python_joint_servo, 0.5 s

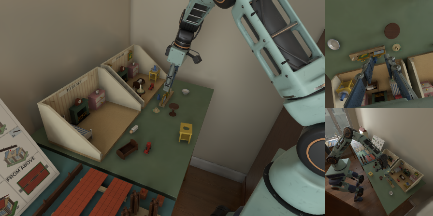R joints -1 47 -40 86 44 55 -74, 585 -216 109, 16 6 -98, -36 93 -1, 32. Torso joints 320. Base. Camera 103 436 557, 50 -65 -58, -74 -66 10
arm.servo_j([-0.021, 0.817, -0.690, 1.509, 0.767, 0.963, -1.295])
arm.gripper.move(0.032)
torso.move(0.320)
base.move(0.000, 0.000, 0.000)

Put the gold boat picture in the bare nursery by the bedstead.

arm.servo_j([0.000, 0.863, -0.650, 1.515, 0.796, 0.908, -1.317])
